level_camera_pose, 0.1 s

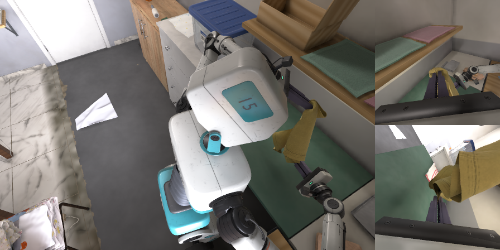R 461 876 428, -12 33 94, 49 -80 35, 4. L 407 566 481, 82 50 -29, -33 0 -94, 3. Base. Camera 1452, -3 81 58, 100 4 0
R615719357488533594549420535004 L602642370582550471467500406003 B500500500

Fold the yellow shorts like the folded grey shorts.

R617716355487542590548423543006 L601644374581550469465500406000
